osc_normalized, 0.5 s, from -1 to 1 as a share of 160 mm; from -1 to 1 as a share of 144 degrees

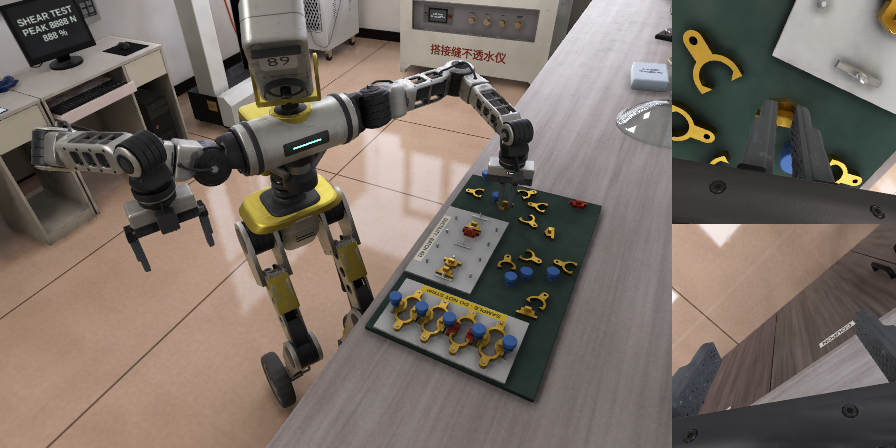R 292 -362 297, 0 0 -100, 0 100 0, 110. L 311 470 62, 0 0 -100, -76 -65 0, 13. Base. Camera 1043 -392 881, -70 34 -63, 49 87 -8

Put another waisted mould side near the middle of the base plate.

[0.000, 0.000, 0.000, 0.000, 0.000, 0.000, -1.00, 0.185, -0.716, 0.062, -0.002, 0.001, -0.051, 1.00, 0.000, 0.000, 0.000]
